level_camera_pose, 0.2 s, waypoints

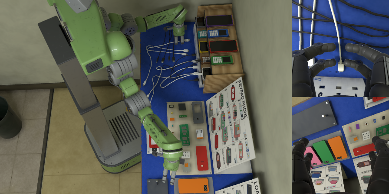R 25 1520 428, 0 100 0, 29 0 96, 126, tips 18 -74 147, 18 74 147, -18 74 147, -18 -74 147. L 95 1708 1292, 0 100 0, -6 0 100, 16, tips 18 16 131, 18 -16 130, -18 -16 131, -18 16 131. Base. Camera 2527, -6 88 46, 100 6 0
R506880357500600500529500596126t500500500i500500500m500500500r500500500 L524927573500600500494500600016t500500500i500500500m500500500r500500500 B500500500

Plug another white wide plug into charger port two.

hold
